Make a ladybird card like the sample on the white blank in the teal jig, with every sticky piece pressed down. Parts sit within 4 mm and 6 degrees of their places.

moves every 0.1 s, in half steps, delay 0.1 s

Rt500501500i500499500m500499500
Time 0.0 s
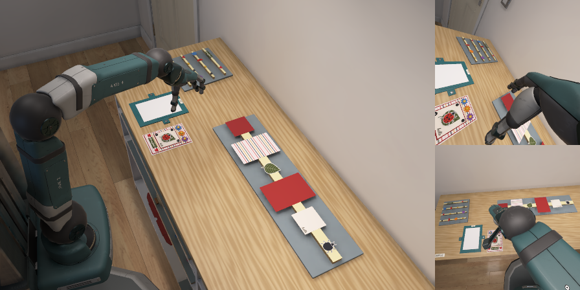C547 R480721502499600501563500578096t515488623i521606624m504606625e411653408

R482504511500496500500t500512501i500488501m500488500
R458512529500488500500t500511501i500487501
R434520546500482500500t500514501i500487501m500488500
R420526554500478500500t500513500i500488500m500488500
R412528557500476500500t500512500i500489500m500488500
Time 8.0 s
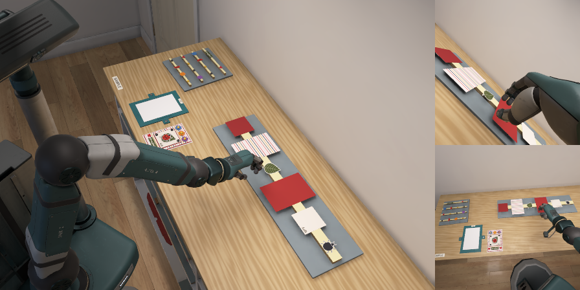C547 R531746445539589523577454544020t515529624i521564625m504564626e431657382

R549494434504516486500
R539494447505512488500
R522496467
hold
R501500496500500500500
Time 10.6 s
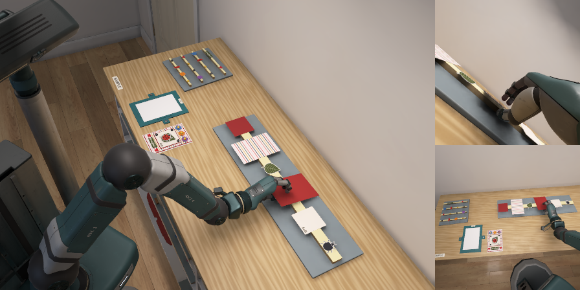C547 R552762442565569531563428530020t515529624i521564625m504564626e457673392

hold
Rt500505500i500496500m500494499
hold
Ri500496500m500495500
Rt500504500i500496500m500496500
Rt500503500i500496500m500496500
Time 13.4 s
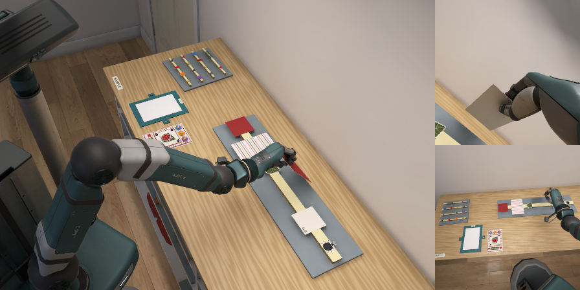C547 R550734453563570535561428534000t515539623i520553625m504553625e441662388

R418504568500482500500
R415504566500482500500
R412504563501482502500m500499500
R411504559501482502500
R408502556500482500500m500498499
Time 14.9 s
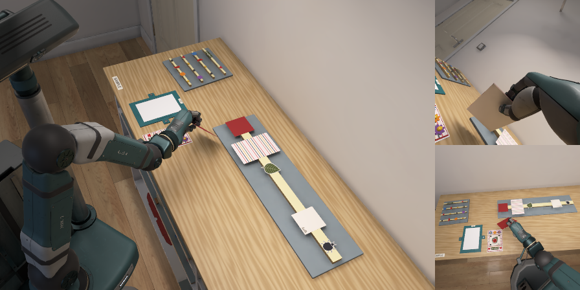C547 R483737491539570560538428558000t515539623i521553625m504552624e421656390

hold
hold
hold
hold
B497500497
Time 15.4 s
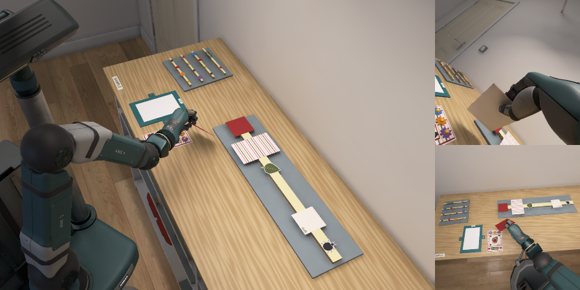C547 R482737491539570560538429558000t515539623i521553625m504552624e421656390

B488500489
B475501476
B462502459
R499500498 B451503445
B444504439
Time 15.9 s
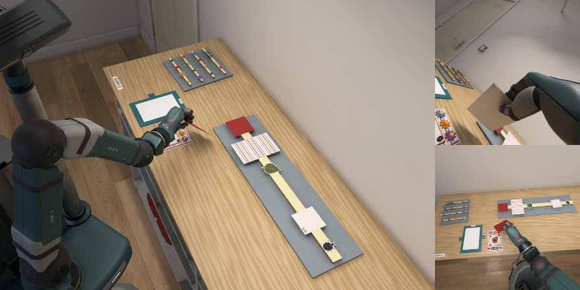C547 R479737493542570558542429556000t515539623i521553625m504552624e410656396

R500500500 B438505434
B436506434
B436506436
B439505442
B445505449
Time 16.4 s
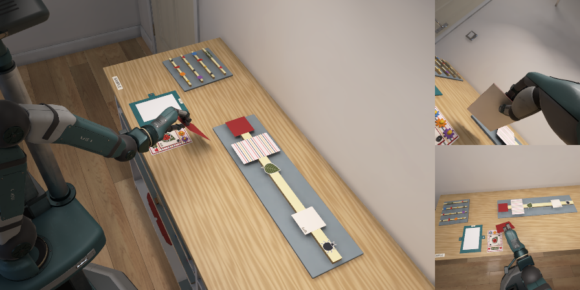C547 R477737491554570547553429545000t515539623i521553625m504552624e388656412

B454504458
B465503470
R500500500 B478503483
B490503494
B493502499
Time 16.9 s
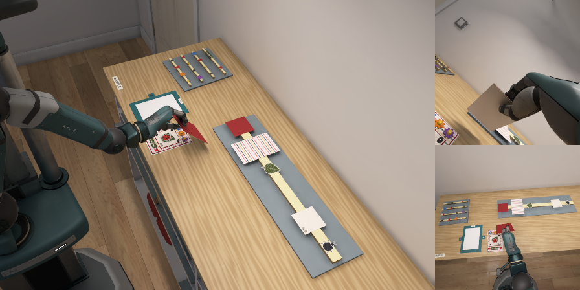C547 R475737491559570540558429538000t515539623i521553625m504552624e378656422

R500500500 B486502497
B474503493
B462503493
B453502495
B446502493
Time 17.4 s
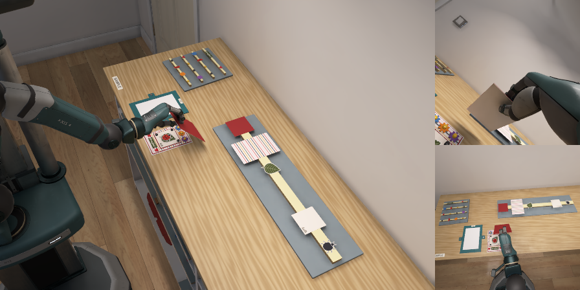C547 R471737497561570538560429536000t515539623i521553625m504552624e370656434

B440502490
B435502489
B433501489
B433501488
B434501488
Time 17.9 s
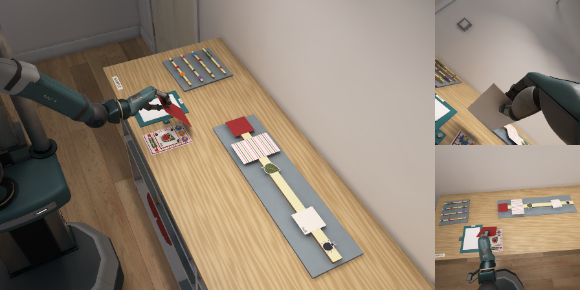C547 R458737518563570533562429532000t515539623i521553625m504552624e353656462

B437500488
B442500490
B449500490
B457499492
B467499495
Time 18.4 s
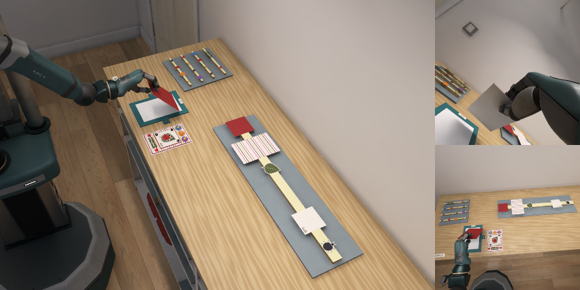C547 R448737538565570530564429528000t515539623i521553625m504552624e340656487

B478499496
B489499497
hold
hold
hold
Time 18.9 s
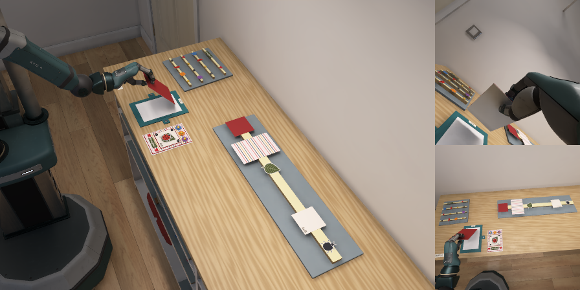C547 R445737544565570529564429528000t515539623i521553625m504552624e338656493

hold
hold
hold
hold
hold
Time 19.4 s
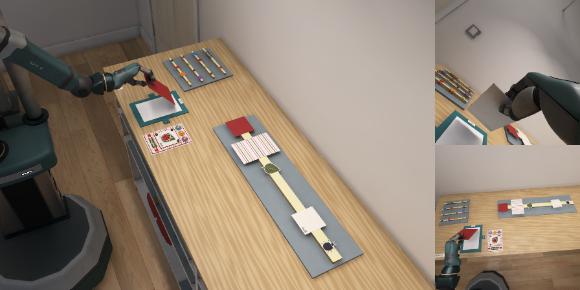C547 R445737544565570529564429528000t515539623i521553625m504552624e338656492

R508516506 B500500500
R516530512499500498500
R518536511
R510534507
R503530503500500500500
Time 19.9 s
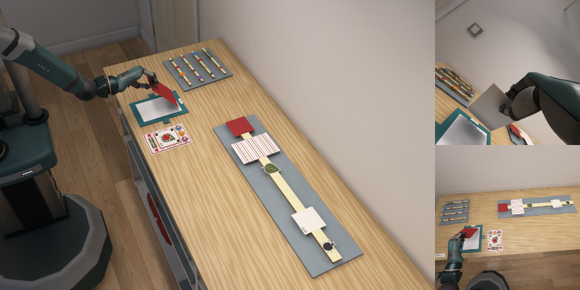C547 R448743545566570529564428528000t515539623i521553625m504552624e345659496

R498526501t500501500
R493518496m500499500
R488514495t500499500i500501500m500501500
R486512494t500497500i500503500m500503500
R486512494t500499500i500501500m500501500
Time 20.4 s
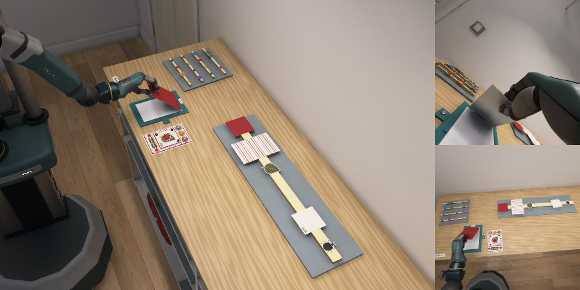C547 R446748545566570529564428528000t515539624i521554625m504553625e348661497

R488514493t500498500i500502500m500502500
R485520492t500494500i500506500m500508500
R485522492t500490500i500508500m500509500
R488520493t500490501i500507501m500508501
R492522494496500509500t500489501i500507501m500506501
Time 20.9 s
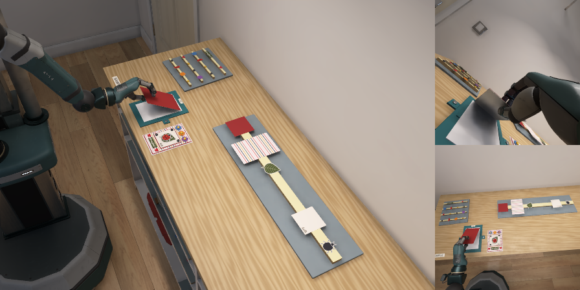C547 R442753543566570529564428528015t515531624i521561625m504561624e349662498

R495522497492500517500t500488500i500507500m500507500
R497518497492500521500t500490500m500505500
R499516498490500524500t501491499i501505500m500506500
R502516499490500524500t501494500i501504501
R502516499490500522500t501494499i500505500m500505500
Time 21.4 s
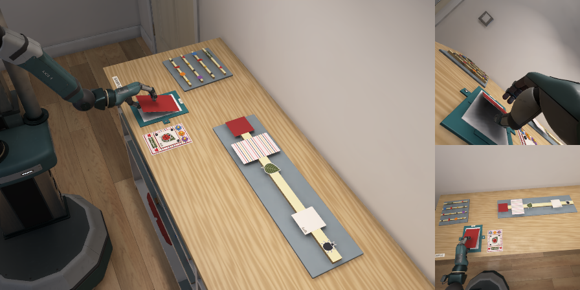C547 R441759542553581524575442532038t515516624i521570625m504570625e347660496

R502512499490500522500t500496500i500504500
R504508501490500524500t500496500i500505500m500505500
R505508503490500524500
R505508503490500522500t500499500
Rt500501500
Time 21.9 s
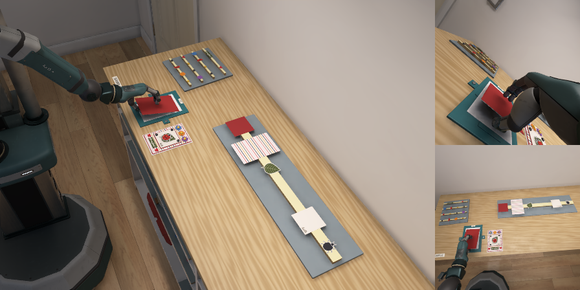C547 R442763542535592515585462537051t516510624i521576625m504576625e346660496

Rt499502501
R500500500500500500500t499503501
Rt499503501
Rt500503500
Rt500503500
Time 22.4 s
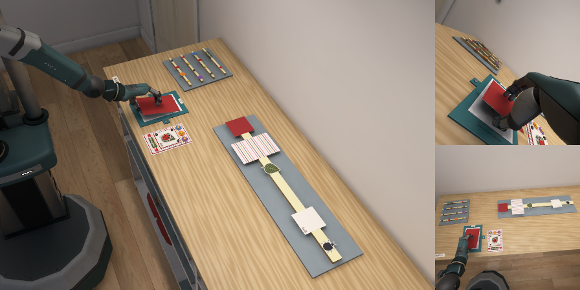C547 R442763542532594514586466538048t515513625i521577625m504577625e346660496

hold
hold
hold
R496502501496500509500
R494504502492500517500
R496502501492500517500
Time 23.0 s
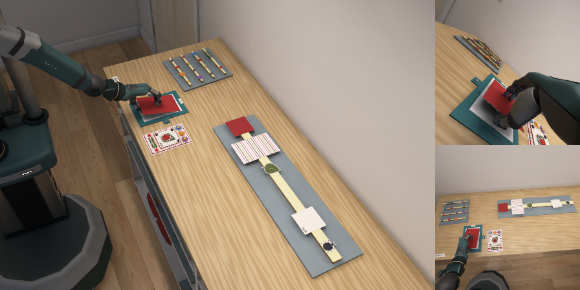C547 R441764542526596511588472539046t515516625i521577625m504577625e346660496

R498502501492500515500t500498500i500502500m500502500
R500504500491500519500
R500508500488500524500t500495499i500504500m500504500
R500508500489500526500t500496499m501503500
R498508501489500526500t500495499i500506500m501506500
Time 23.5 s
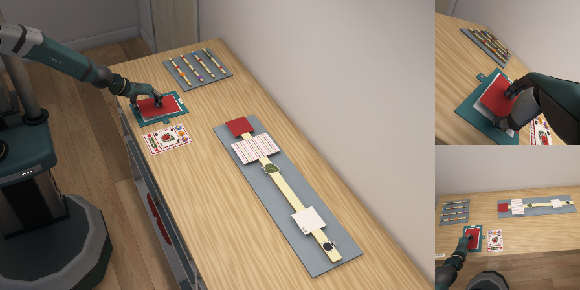C547 R440765542507600503591492541055t515511624i521580625m504582625e348661497

R498506499490500524500t500497500m500504500
R498504499491500519500t500499501i500503500m500502500
R498504499495500512500t500501501
Rm500499500
R499508498
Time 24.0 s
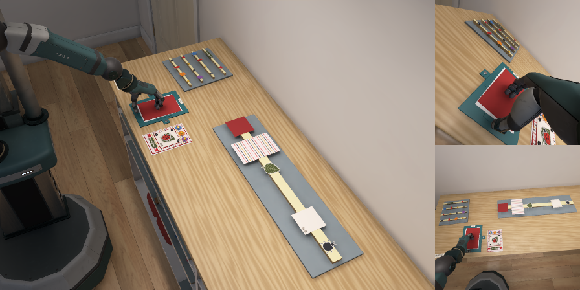C547 R439765542494600497591507540061t515509625i521585625m504585625e350662498

Rm500498500
hold
Ri500499500
hold
Rm499499501
R498506499t500498500i500501500m499502501
R498498499499500502500
R499486498499500504500i500502501m500503501
R506460500499500502500i500501500m500502500
R511438503500500500500t500505500i500493500m500494500
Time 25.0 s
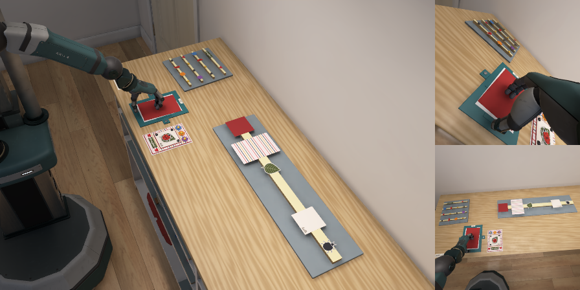C547 R439763542492600497591508540064t515507625i521586626m504586626e349662498

R521442508504500493500t500511500i500490500m500488500
R531458512506500486500i500488500m500488500
R536474515510500478500t500510500i500488500m500487499
R536482515513500471500t500510500i500487500m500488500
R538484516514500469500t500510500i500494500m500494500
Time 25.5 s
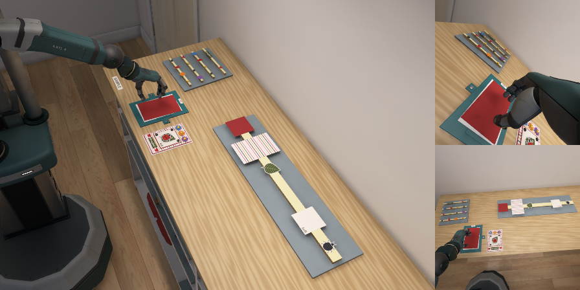C547 R447751545505600502591495540037t515519625i521571626m504571626e347660497

R543484519514500469500t500506500i500497500
R547486520514500469500t501504499i500495499m500497499
R547486520514500469500t500503500i500498500m500498500
R547484518514500469500t500504499i500497499m500497499
R545486518513500471500t500502500i500501500m500499500
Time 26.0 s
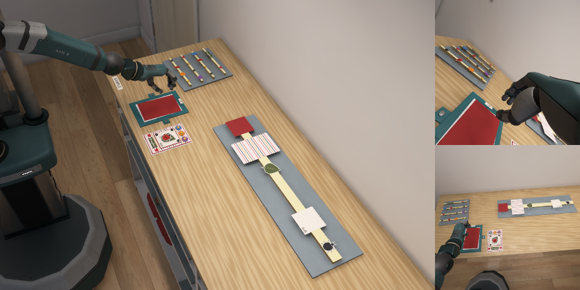C547 R460747550532594514586465538021t515528624i521564625m504565626e351663498

R538488516510500476500
R531492514509500481500
R517496508505500488500
hold
R500498500
